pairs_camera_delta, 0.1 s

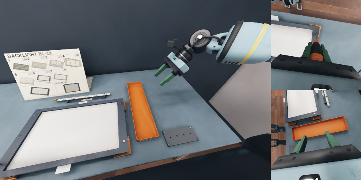R 119 -58 449, -63 62 46, -18 -70 69, 62. L -509 178 239, 0 70 71, -100 6 -6, 29. Base. Head -10 45. Camera 489, 0 -71 -70

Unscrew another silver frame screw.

R: position x=-1 y=+0 z=+0 | L: position x=-1 y=+1 z=+2 rotation rx=-0.1 ry=-4.5 rz=-4.4 grip=-29 | base forward=+0 left=+0 turn_left=+0.0
